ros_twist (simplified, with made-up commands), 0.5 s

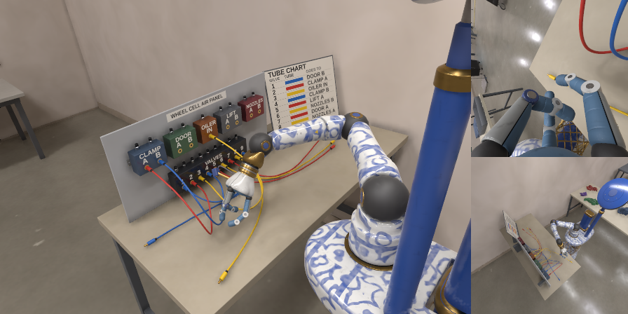R 431 212 151, 0 70 -71, 0 -71 -70, 31, tips 0 29 102, 18 10 146, -18 11 147. Base. Camera -171 672 814, 65 -57 -51, -70 -71 -9

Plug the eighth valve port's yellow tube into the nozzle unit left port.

twist: {linear: {x: -0.065, y: 0.036, z: -0.163}, angular: {x: 0.04, y: -0.01, z: 0.48}}
gripper: {position: 0.031}
thumb: {thumb_x: 0.000, thumb_y: 0.000, thumb_z: 0.000}
index: {index_x: 0.000, index_y: 0.000, index_z: 0.000}
middle: {middle_x: 0.000, middle_y: 0.000, middle_z: 0.000}
cmd_vel: {linear: {x: 0.000, y: 0.000}, angular: {z: 0.000}}
